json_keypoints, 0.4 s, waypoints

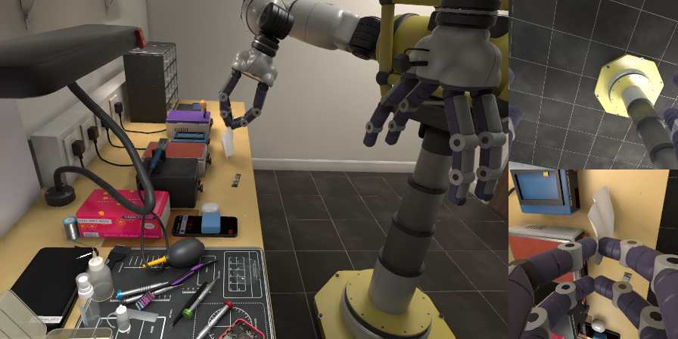R 544 -435 152, 38 -10 -92, -78 49 -38, 0, tips 29 -6 235, 29 17 235, -29 10 235, -29 -9 234. L 492 194 264, 0 0 -100, -26 -97 0, 202, tips 29 117 235, 29 -117 234, -29 -117 234, -29 117 234. Camera 1090 491 521, -51 -73 -46, -83 55 6
{"right": {"points": [497.5, -422.9, 262.6, 551.5, -439.6, 156.2, 535.8, -429.8, 148.6], "thumb": [29.4, -6.3, 234.7], "index": [29.5, 17.2, 234.8], "middle": [-29.5, 10.4, 234.7], "ring": [-29.5, -8.5, 234.4]}, "left": {"points": [492.0, 194.6, 383.9, 463.0, 87.4, 264.0, 521.1, 301.4, 263.8], "thumb": [29.5, 116.9, 234.5], "index": [29.5, -116.9, 234.5], "middle": [-29.5, -116.9, 234.5], "ring": [-29.5, 116.9, 234.5]}}

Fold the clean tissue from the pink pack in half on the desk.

{"right": {"points": [474.2, -409.1, 227.1, 520.5, -421.4, 116.6, 504.3, -411.5, 110.5], "thumb": [29.4, 15.8, 222.9], "index": [29.5, -15.9, 219.0], "middle": [-29.5, -21.4, 218.0], "ring": [-29.5, 21.2, 217.8]}, "left": {"points": [492.4, 194.4, 383.4, 463.3, 87.5, 263.4, 521.5, 301.4, 263.4]}}
